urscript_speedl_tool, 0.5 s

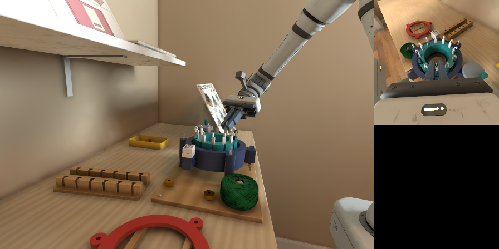R 128 133 603, -57 57 -58, -71 0 70, 8. Base. Camera 1060, 1 22 98, 100 -3 0

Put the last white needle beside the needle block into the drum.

speedl(in_tool([-0.015, 0.000, 0.010, 0.01, 0.00, -0.01]), a=5)
rq_move(202)
set_base([0.000, 0.000, 0.000])
